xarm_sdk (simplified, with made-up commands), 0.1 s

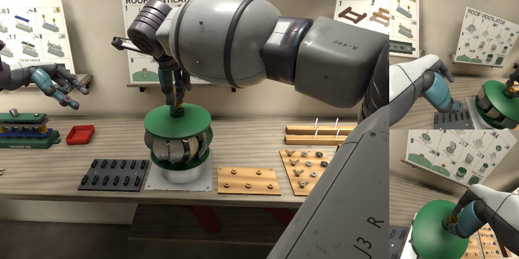R 764 59 246, 0 1 -100, 100 2 0, 12, tips 20 35 153, 24 79 156, 9 56 87. L 651 318 268, 33 -63 -70, -90 -45 -2, 40, tips 21 -17 154, 21 -99 155, 9 -54 93. Base. Camera 196 -264 574, 75 36 -55, 41 -91 -3
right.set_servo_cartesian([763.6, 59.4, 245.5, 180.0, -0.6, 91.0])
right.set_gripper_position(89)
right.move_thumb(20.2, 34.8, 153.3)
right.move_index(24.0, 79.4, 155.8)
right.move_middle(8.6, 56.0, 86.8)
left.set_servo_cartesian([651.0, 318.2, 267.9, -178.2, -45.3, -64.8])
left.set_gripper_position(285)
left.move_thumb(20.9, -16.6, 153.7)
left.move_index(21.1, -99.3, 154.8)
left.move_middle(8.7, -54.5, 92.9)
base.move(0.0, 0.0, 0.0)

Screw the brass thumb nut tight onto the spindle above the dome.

right.set_servo_cartesian([763.3, 60.0, 246.1, 180.1, -0.5, 91.0])
right.set_gripper_position(123)
right.move_thumb(22.1, 31.2, 152.3)
right.move_index(23.2, 83.9, 154.8)
right.move_middle(8.6, 55.9, 86.9)
left.set_servo_cartesian([650.9, 318.4, 267.8, -178.2, -45.3, -64.8])
left.set_gripper_position(286)
left.move_thumb(20.9, -16.7, 153.7)
left.move_index(20.9, -100.0, 154.7)
left.move_middle(8.8, -54.5, 93.0)
base.move(0.1, 0.0, 0.0)
